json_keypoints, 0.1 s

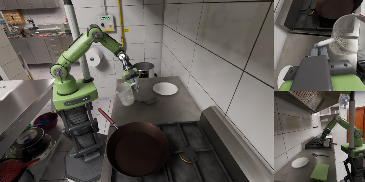R 290 414 211, 73 4 -68, -8 -99 -14, 11. Camera 986 81 672, -76 36 -54, 45 89 -4
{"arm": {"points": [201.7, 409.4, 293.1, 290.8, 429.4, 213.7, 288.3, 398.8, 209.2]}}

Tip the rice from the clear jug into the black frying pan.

{"arm": {"points": [211.1, 400.5, 309.9, 298.3, 425.7, 230.7, 297.3, 406.0, 226.0]}}
